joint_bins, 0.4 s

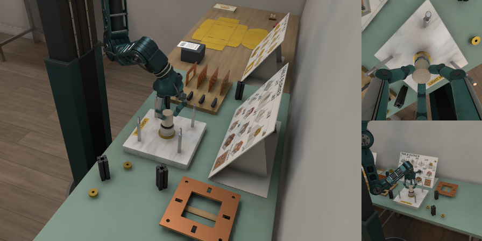R joints 41 -6 125 35 -95 130, 335 -136 130, 1 1 -100, -94 -34 -1, 35, tips 0 -26 152, 22 13 152, -23 13 152. Torso joints 811. Base. Camera 626 -935 768, -23 75 -62, 94 33 5

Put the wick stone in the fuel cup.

128 126 124 128 132 125 35 128 128 128 128 127 128 128 128 128 128 128 128 128
